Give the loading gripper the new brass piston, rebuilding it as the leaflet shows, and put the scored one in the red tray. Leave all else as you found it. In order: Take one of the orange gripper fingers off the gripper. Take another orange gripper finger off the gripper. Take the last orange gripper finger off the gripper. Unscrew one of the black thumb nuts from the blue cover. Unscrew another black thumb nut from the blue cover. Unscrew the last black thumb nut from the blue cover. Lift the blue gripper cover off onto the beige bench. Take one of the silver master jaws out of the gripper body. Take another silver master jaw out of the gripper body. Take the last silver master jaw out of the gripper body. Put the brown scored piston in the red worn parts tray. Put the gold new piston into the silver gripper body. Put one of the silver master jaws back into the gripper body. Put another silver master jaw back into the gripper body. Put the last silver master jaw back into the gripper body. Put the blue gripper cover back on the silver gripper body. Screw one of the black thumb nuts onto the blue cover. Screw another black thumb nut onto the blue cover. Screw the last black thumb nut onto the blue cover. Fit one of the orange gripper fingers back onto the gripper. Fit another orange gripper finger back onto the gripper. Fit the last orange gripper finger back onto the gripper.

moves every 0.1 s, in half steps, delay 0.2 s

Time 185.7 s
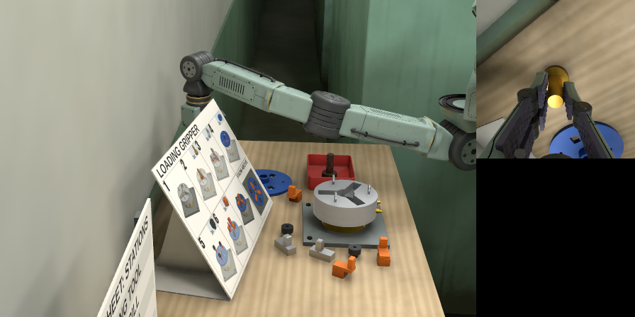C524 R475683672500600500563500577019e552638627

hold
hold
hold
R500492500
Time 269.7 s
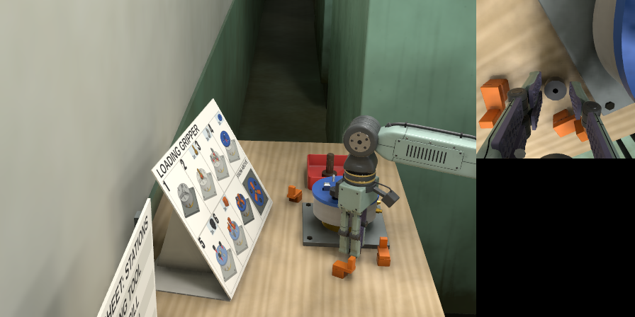C524 R563689568500600500558500581034e650637546

R500500500500500500483
hold
hold
hold
hold
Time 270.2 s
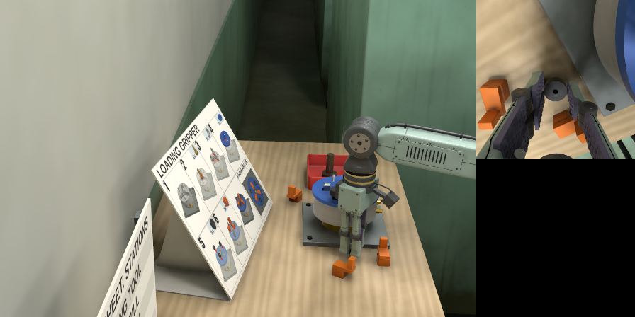C524 R563689568500600500558500581027e650638546

hold
hold
hold
hold
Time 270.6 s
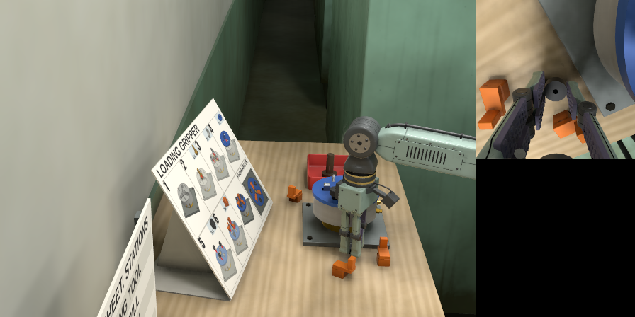C524 R563689568500600500558500581026e650638546

hold
R500486500
R500470500500496500500
R501448502500482500500e501468510
R501436504500468500500e502456514
R502430506500460500500e503454516
